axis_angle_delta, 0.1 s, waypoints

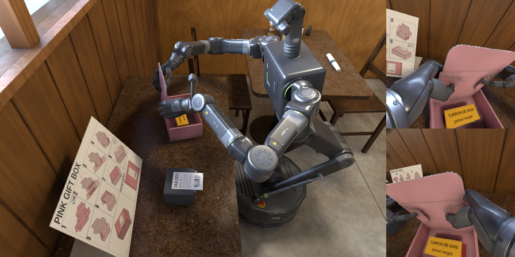R 603 -58 183, -1 79 -61, 100 1 1, 6, tips 17 41 122, 20 60 125, 4 63 124, -12 65 121, -28 68 109. L 582 63 181, 16 -77 -62, -98 -20 0, 4, tips 16 -44 118, 20 -62 123, 4 -65 122, -13 -68 122, -27 -71 109. Base. Camera 544 960 899, -5 -72 -70, -100 8 0

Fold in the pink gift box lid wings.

right position: -0.1 -0.1 -0.2; rotation: -0.53 0.34 -0.78 1.5; gripper: 0.0; thumb: 0.4 2.9 -1.5; index: 0.0 -2.0 -0.9; middle: 0.0 -1.3 -0.6; ring: 0.0 -0.4 -0.2; little: 0.0 0.0 0.0
left position: 0.2 0.0 0.0; gripper: 0.0; thumb: 0.3 -1.7 -0.9; index: 0.0 1.3 -0.4; middle: 0.1 0.3 0.0; ring: 0.0 0.0 0.0; little: 0.0 0.0 0.0
base: 0.0 0.0 0.0
